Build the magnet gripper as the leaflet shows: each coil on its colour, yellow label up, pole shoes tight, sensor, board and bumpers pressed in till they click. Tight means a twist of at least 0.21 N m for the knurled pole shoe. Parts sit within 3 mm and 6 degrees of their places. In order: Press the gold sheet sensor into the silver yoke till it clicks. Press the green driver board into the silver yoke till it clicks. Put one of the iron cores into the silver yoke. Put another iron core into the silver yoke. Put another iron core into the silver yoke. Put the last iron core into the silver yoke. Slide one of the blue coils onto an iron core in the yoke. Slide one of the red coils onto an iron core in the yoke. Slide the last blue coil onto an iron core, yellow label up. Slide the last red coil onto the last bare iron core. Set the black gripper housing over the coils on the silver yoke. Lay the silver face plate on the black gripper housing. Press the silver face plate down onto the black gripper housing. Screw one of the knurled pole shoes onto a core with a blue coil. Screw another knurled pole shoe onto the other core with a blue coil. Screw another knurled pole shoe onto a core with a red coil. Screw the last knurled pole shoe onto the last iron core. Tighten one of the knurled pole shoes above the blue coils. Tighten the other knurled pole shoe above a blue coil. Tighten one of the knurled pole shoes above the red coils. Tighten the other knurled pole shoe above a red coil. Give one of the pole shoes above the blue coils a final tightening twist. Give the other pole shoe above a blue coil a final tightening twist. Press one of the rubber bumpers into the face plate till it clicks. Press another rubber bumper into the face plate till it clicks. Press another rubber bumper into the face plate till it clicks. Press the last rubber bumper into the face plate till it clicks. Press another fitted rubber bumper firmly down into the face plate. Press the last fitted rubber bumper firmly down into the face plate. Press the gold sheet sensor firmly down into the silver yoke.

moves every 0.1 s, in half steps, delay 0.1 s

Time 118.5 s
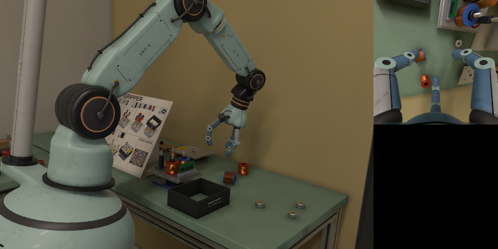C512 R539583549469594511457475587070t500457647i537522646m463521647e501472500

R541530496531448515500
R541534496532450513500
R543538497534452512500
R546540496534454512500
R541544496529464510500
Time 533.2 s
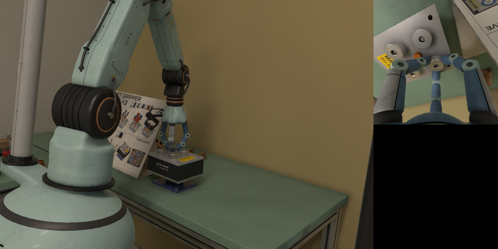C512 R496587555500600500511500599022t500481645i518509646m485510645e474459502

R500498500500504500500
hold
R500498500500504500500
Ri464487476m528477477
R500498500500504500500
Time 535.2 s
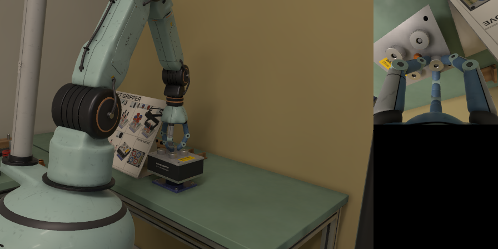C512 R496587555500600500520500598022t500481645i517510646m484510645e474459502

R500498500500504500500
R500498500500506500500
Rt501525485i464488475m527476476
R500498500501504498500
R500500500500500500500
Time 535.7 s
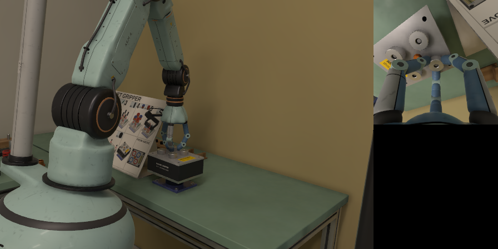C512 R496587555500600500522500597022t500481645i517510646m484510645e474459502

hold
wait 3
Rt501524486i465487476m528479477
Rt501512495i482493492m514488492
R500498500t500499500i500500501m500500501
Rt500498500i502501500m498501500
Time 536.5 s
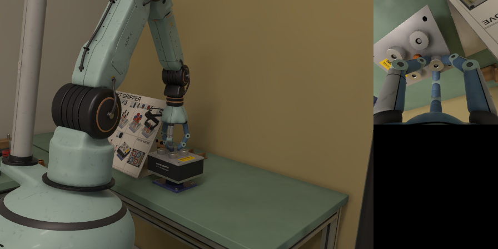C512 R496587555500600500522500598024t500481646i518510646m484511646e474459502

Rt500496500i503503500m496502500
Rt500495500i504503499m494502499
Rt500494500i504504500m494502500
Ri503502500
Rt500498501
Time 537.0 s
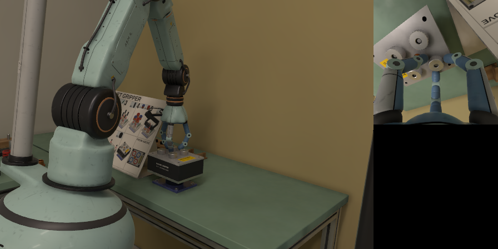C512 R496587555500600500522500597037t500474646i523514646m477513646e474459502

hold
R500498500t500498501
R500492500
R500482500
R500482500
hold
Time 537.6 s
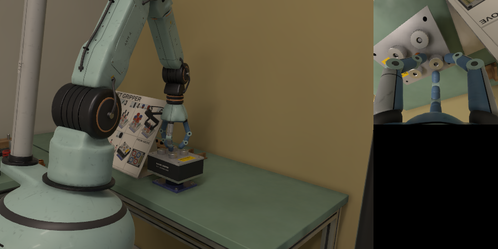C512 R496584555500600500522500597039t500472647i524514646m476514646e473458500

hold
R501498498500504500500t500501500
R509486492500522500500t500504499i497498499m503498499
R516476484500544500500t500512496i486492495m514492495
R521482480500558500500t500505498i495497498m505497498
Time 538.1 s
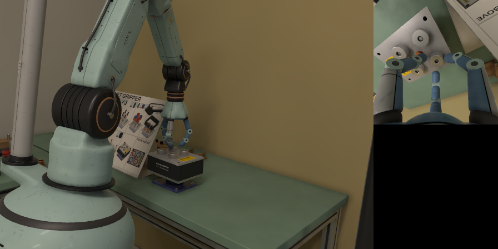C512 R497582554500600500533500594036t500474646i523513646m478513646e473457497

R522492481500564500500t500511496i486492494m514492494
R520500481500564500500t500494502i507504503m493504503
R520502481500566500500t500494503
R522506481502566501500
R522514481502562501500
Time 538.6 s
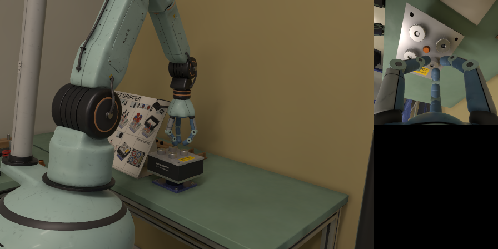C512 R503580548500600500582500558030t500476646i520511646m481511645e475456495

R515528486500540500500
R507536492498520499500
R502524497
R500508500
hold
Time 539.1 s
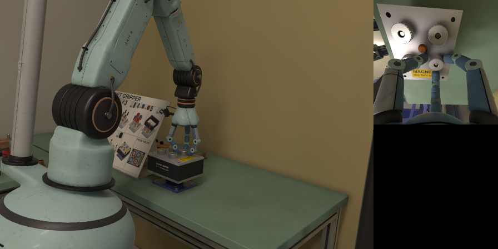C512 R506587546500600500594500534035t500475647i522513646m478513646e477458497

R500500500
Rt500506499i496498500m504498500
Rt500506499
Rt500505500i496498500
R500500500500502500500t500499500i496498500m504498500
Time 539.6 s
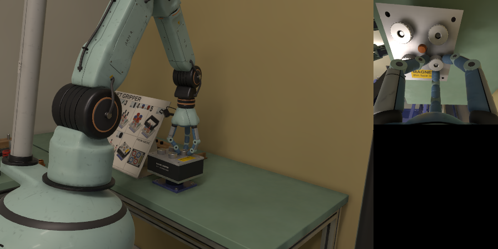C512 R506587546500600500594500535028t500479646i519512647m481511646e477458497

Ri501500500m504498500
R502500501500502500500i501500500m504498500
R500500500500504500500t500506498i493495497m506496497
R500500500500506500500t500516494i481489490m516490490
R500500500500508500500t500519492i477487487m521488487
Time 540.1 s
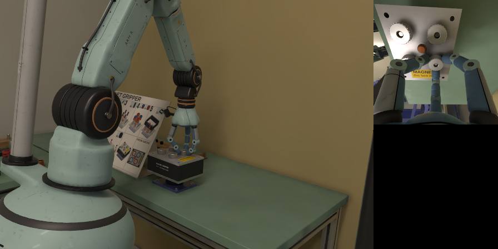C512 R506587546500600500595500532025t500479646i519511646m484510646e477458497

R500500500500508500500t500520490i475486484m523487484
R500500500502510501500
R500500500502510501500t500521489i472485482m525484482
R500498500500510500500t500524487i469484479m527482480
R499498502500508500500t500526484i466483475m529480476
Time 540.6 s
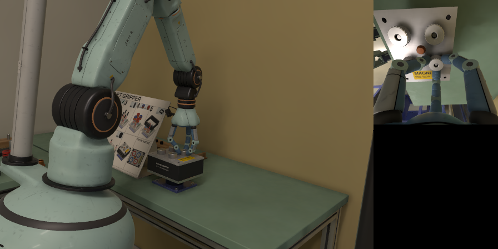C512 R506587545500600500597500523022t500481646i519509646m486510645e477458497

R499500502500508500500i465483475
R502498501500508500500t500526485
R501498503500508500500i465484475
hold
R501498503500504500500
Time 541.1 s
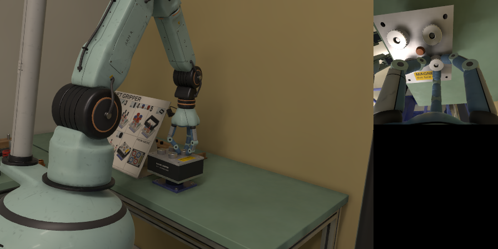C512 R506587545499600500598501518022t500481645i519509646m486511645e477458497

hold
R501498503500504500500i464485475m528478477
hold
R501498503501504498500
R501498503501504498500
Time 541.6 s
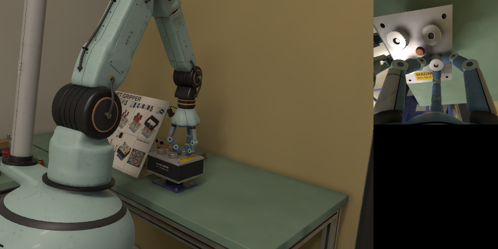C512 R506587545500600500599500515022t500481645i518509646m486511645e477458497

R501498503500504500500
R501498503500504500500i464485474m527477477
R501498503500504500500
R501498503500504500500
R502498501500504500500
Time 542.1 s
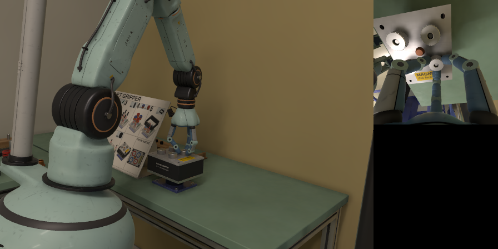C512 R506587545500600500599500513022t500481645i518510646m486511645e477458497

R501498503500504500500
R501498503500504500500
R502498501500504500500
R501498503500504500500i464486474m526477477
R501498503500504500500
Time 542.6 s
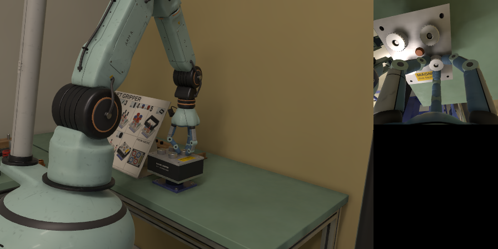C512 R506587545499600500599501511022t500481645i518510646m486511645e477458497

R502498501501504498500
R502498501501506498500
hold
R501498503500504500500
R500500500500500500500
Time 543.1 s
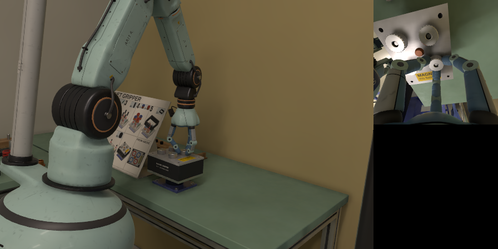C512 R506587545500600500600500509022t500481645i517511646m486510645e477458497

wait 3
Rt500526485i466483475m526476478
Rt500520490i473487483m521481485
Rt500507497i490495496m507493496
R500498500t500499500i501501500m499501500
Rt500497500i502502500m498502500
Rt500496500i503503500m496502500
hold
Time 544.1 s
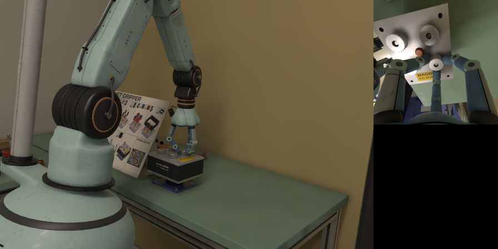C512 R506587545500600500600500509028t500478646i519513646m483512646e477458497

Ri502501500
Rt500498500i502500500m496501500
Rt500498500i502499500m496501500
Rt500497500
Rm497501501
Rt500499501m498500501
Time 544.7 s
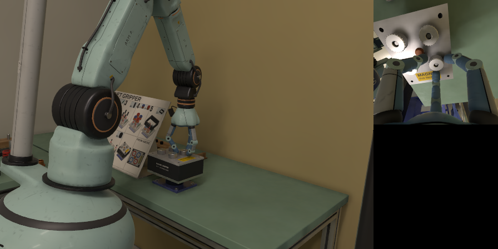C512 R506587545500600500600500509036t500474646i522514646m478514646e477458497

R500496500t500499501i501500500
R500488500
R500480500
R500486500
hold
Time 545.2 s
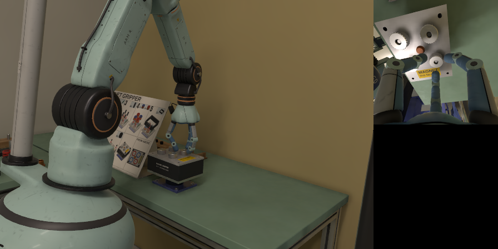C512 R506584545500600500600500509038t500473647i523514646m476514647e476456495

R500500500
hold
R497498501500502500500t500501500m501499500
R484486500500516500500t500505498i494497498m506496498
R468476500500534500500t500501500i499500500m501500500
R459482500500546500500t500506498i493496498m507496497
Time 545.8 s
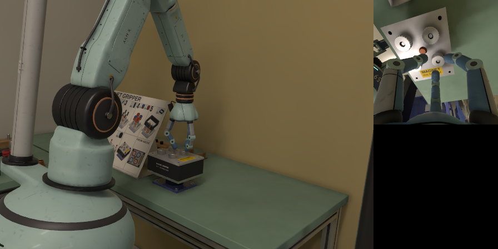C512 R502581545500600500600500496032t500476646i521512645m479512646e474455493

R457494499499554502500t500499501i502501501m499501501
R459498500501558503500
R459502500502556501500t500497501
R459510500500552500500
R459518500499548502500
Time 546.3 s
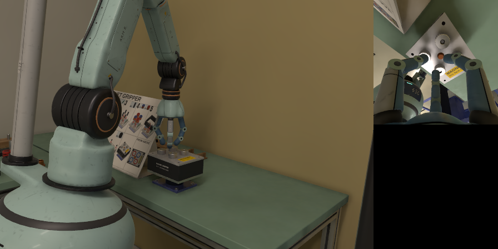C512 R492580545500600500587500451034t500475647i522513646m479512647e470453491

R472528500501530503500
R488534500502512501500
R497522498
R500506500500500500500
R500500500
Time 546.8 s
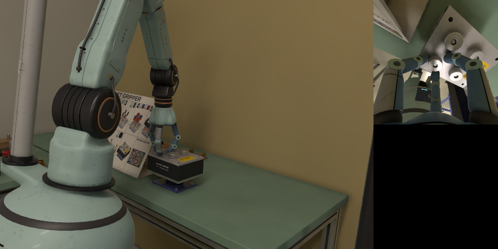C512 R487587545500600500577500436034t500475646i522513646m479512647e470455495

hold
Rt500505500i496498500m505497500
hold
Rt500505500i496498500
R500500500500502500500t500500499i496497500m501500500
Rt500500499i496497500
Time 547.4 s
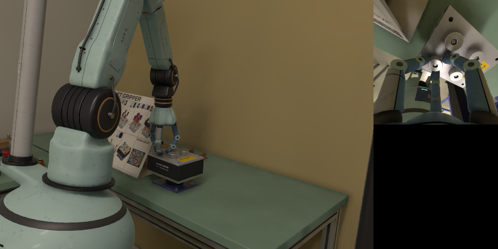C512 R487586545500600500577500436027t500478647i519511646m482511647e470455495

R500500500500502500500i499499500
R500500500500504500500t500511496i489494494m514492493
R500500500500506500500t500518492i480489487m523486486
R500500500500506500500t500521490i476486484m526484483
R500500500500508500500
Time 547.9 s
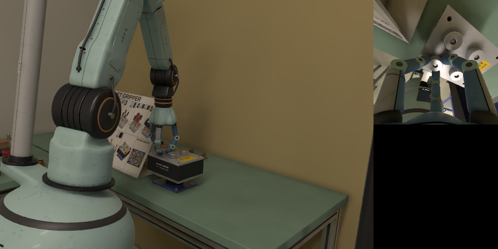C512 R487587545500600500574500433023t500480646i517510646m483510646e470455495

R500500500500512500500
R500500500500510500500i477488486
R502500501500508500500
R502500501500508500500t500522489i473487482m526482481
R502500501500508500500t500525487i470485479m529480478
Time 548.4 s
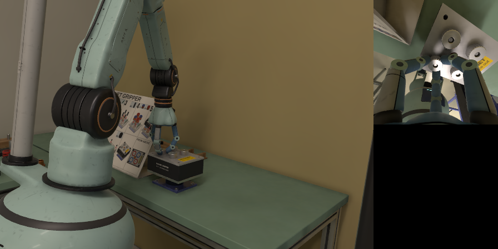C512 R487587545500600500568500427022t500480646i517508646m484511646e470455495

R502500501500508500500t500527485i467484476m531478475
R502498501500508500500
R502498501500508500500
R502500501500508500500
hold
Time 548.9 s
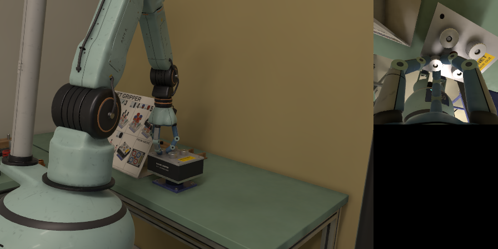C512 R487587545499600500563500422022t500480646i518508646m485511646e470455495

R502498501501504498500i466486476m529476475
hold
R502500501500504500500
hold
R502498501500504500500i465487475m528475475
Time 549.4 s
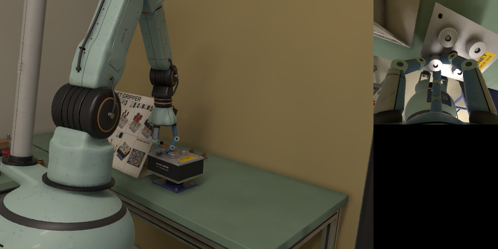C512 R487587545500600500561500421022t500480646i518507646m486511646e470455495

R502498501500504500500
R502500501500504500500
R502500501500504500500
R502498501500504500500i465488475m528474475
R502498501500504500500
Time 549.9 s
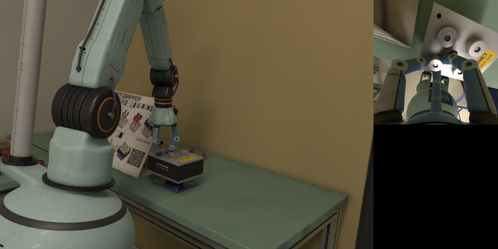C512 R487587545499600500559500419022t500480646i518508646m485511646e470455495

R502500501500504500500
R502500501500504500500
R502498501500504500500
R502498501501504498500i464489476m527474475
R502500501501504498500
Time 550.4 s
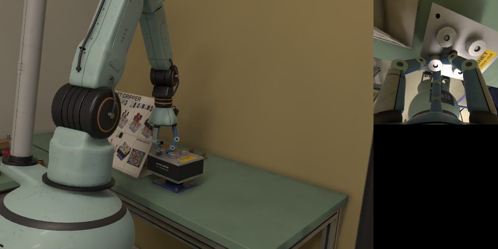C512 R487587545499600500558500418022t500480646i517508645m485511646e470455495

R502498501500504500500
R502498501500506500500
hold
R500500500500498500500t501527485i464489475m527473475
hold
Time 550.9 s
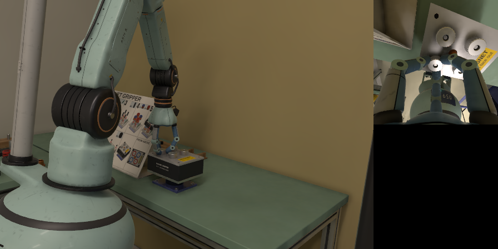C512 R487587545500600500556500417022t500480646i517508646m485511646e470455495

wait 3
Rt500515493i479492489m517484488
R500498500t500501499i498499499m502498499
Rt500498500i501501500m498501500
Rt500496500i503502500m497501500
Rt500494500i505504500m492503500
Rt500492500i506505500m491503500
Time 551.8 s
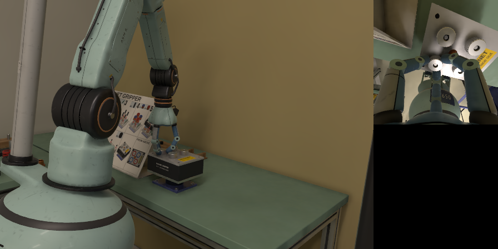C512 R487586545500600500557500418028t500477646i520510646m482512646e470455495

Rt500496500i504504500m494502500
hold
Ri502502501
Ri502502501
R500486500i503503501
R500458500
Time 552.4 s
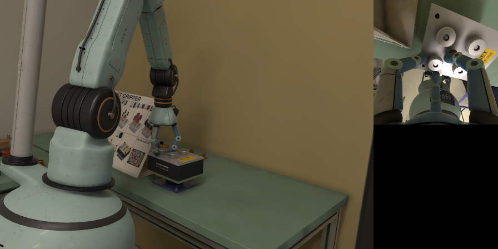C512 R487586545500600500557500418039t500472646i523513646m475514646e470455495

R500436500t500500501i501501501
R501432498
R501434498i499499500
R500434500
R500434500
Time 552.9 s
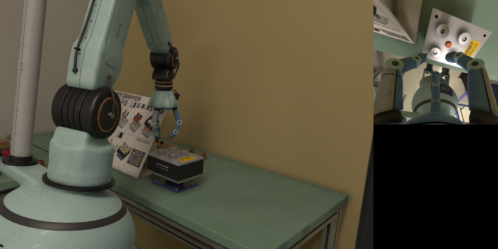C512 R487571545500600501557501418042t500472647i525515647m475514646e465450484

R500434500
R500434500
R500434500
R500444500
R500472500
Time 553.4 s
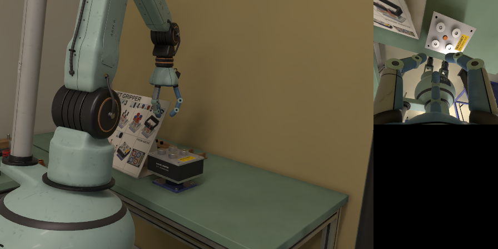C512 R487553545500600501557501418041t500472647i525514647m475514646e461447474

hold
hold
hold
hold
B500501499
B500504496
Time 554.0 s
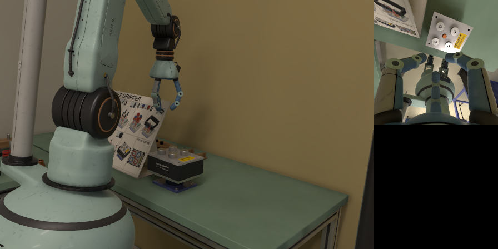C512 R487549545500600500557500418041t500472647i525514647m475514646e460446472

B499509491
B499515485
R496500502 B499520480
B499524476
B499528472
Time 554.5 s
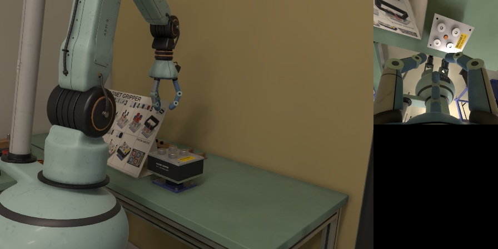C512 R486549548500600500552501415041t500472647i525514647m475514646e454446478

B499531469
B498533467
B498535465
B499536464
B499536464
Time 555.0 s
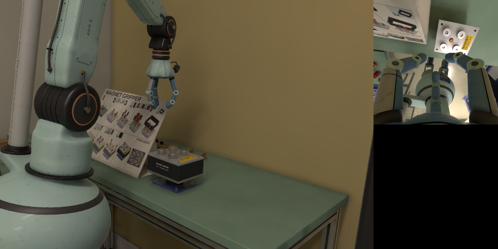C512 R482549555500600500541501409041t500472647i525514647m475514646e443446490

B499535465
B499534466
B499532468
B498529470
B498525474
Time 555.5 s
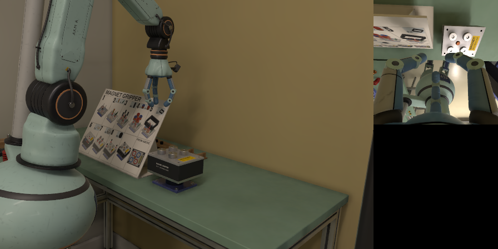C512 R481549564500600500529500404041t500472647i525514647m475514646e433446503

B499521479
B500517483
B500512488
B499507493
hold
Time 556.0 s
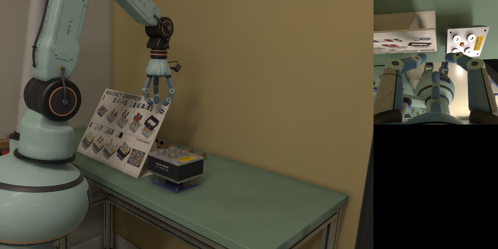C512 R480549568500600500523500403041t500472647i525514647m475514646e429446510

hold
hold
hold
hold
hold
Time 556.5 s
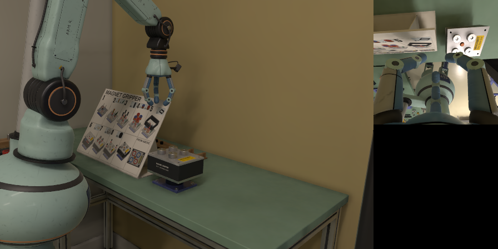C512 R480549568500600500522500403041t500472647i525514647m475514646e429446510

hold
R499482513500496500500t500506500i496497500m504498500
R499464534500492500500
R499466559500484500500i495497500m504498500
R499476582500478500500t500504499i496498499m503498499
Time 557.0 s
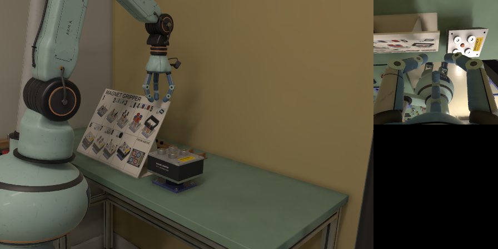C512 R480545571500600500525500403035t500476647i523513647m478513646e429446511

R499488598500472500500t500509496i488494495m511493495
R501494604500468500500t500499500i499500500m501499500
R499498603500466500500t500497501
R498500605502462501500t500495502
R499502603502460501500
